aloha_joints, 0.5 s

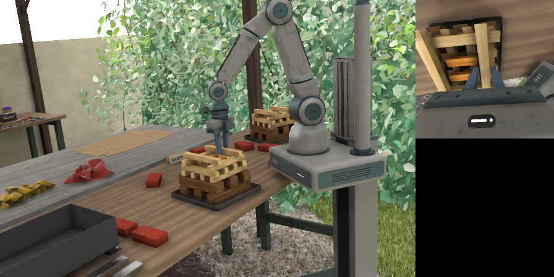R joints 7 10 -4 135 2 36 51, 390 -59 161, 0 1 -100, -89 -46 0, 29. Torso joints 548. Base. Camera 878 1402 585, -28 -93 -24, -95 30 -9
[0.121, 0.168, -0.064, 2.350, 0.026, 0.628, 0.891, 0.26, 0.548, 0.000, 0.000, 0.000]

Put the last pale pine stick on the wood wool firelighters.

[0.117, 0.123, -0.066, 2.331, 0.020, 0.691, 0.897, 0.63, 0.548, 0.000, 0.000, 0.000]
